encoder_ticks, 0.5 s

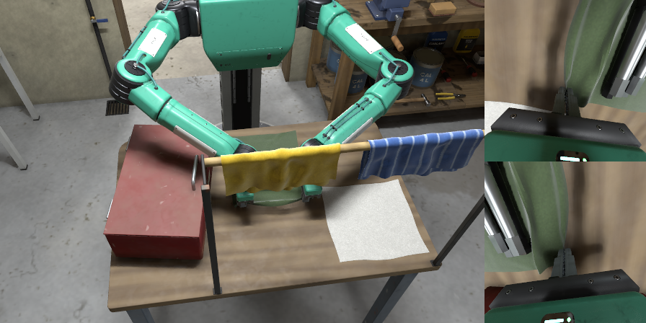R joints 100 20 -117 81 -74 70 -35, 650 -94 13, -5 0 -100, 100 0 -5, 2. L joints 86 24 -95 80 89 -84 -34, 657 101 13, -5 0 -100, -100 0 5, 4. Torso joints 559. Base. Camera 1380 -193 1091, -63 9 -77, 14 99 0
3185,2276,715,2972,1205,2844,1654,2,3026,2321,968,2958,3065,1088,1663,4,559,0,0,2048

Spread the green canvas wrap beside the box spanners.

3194,2280,712,2989,1193,2836,1669,2,3031,2326,967,2977,3054,1091,1677,2,558,0,0,2048
